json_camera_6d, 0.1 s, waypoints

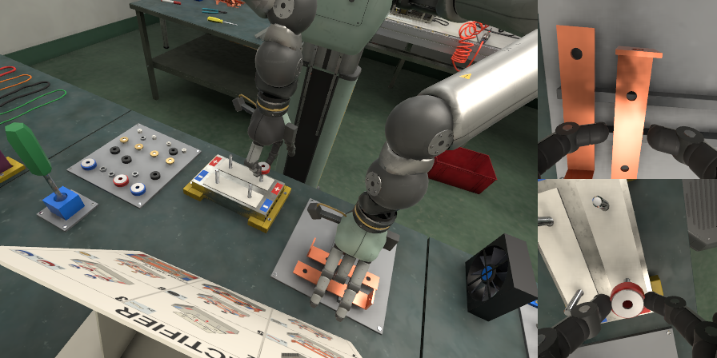R -12 -31 617, -12 68 72, 58 -54 61, 26, tips 0 -22 145, 23 84 143, 0 21 146, -23 84 143. L 141 162 540, -13 68 72, 43 -61 66, 30, tips 0 25 129, 23 -102 129, 0 -22 131, -23 -103 129. Base. Camera 517, 12 -69 -72
{"right": {"position": [-0.012, -0.031, 0.617], "rotation": [-0.803, -0.494, 0.333, 0.583, -0.538, 0.609], "gripper": 0.026, "thumb": [0.000, -0.022, 0.145], "index": [0.023, 0.084, 0.143], "middle": [0.000, 0.021, 0.146], "ring": [-0.023, 0.084, 0.143]}, "left": {"position": [0.141, 0.162, 0.540], "rotation": [-0.894, -0.393, 0.216, 0.430, -0.614, 0.661], "gripper": 0.030, "thumb": [0.000, 0.025, 0.129], "index": [0.023, -0.102, 0.129], "middle": [0.000, -0.022, 0.131], "ring": [-0.023, -0.103, 0.129]}, "base": [0.000, 0.000, 0.000]}

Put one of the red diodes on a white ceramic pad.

{"right": {"position": [-0.013, -0.027, 0.621], "rotation": [-0.803, -0.494, 0.333, 0.583, -0.538, 0.609], "gripper": 0.011, "thumb": [0.000, -0.012, 0.142], "index": [0.023, 0.084, 0.143], "middle": [0.000, 0.005, 0.141], "ring": [-0.023, 0.084, 0.143]}, "left": {"position": [0.141, 0.162, 0.539], "rotation": [-0.891, -0.398, 0.218, 0.435, -0.611, 0.662], "gripper": 0.030, "thumb": [0.000, 0.025, 0.129], "index": [0.023, -0.101, 0.130], "middle": [0.000, -0.023, 0.131], "ring": [-0.023, -0.103, 0.129]}, "base": [0.000, 0.000, 0.000]}
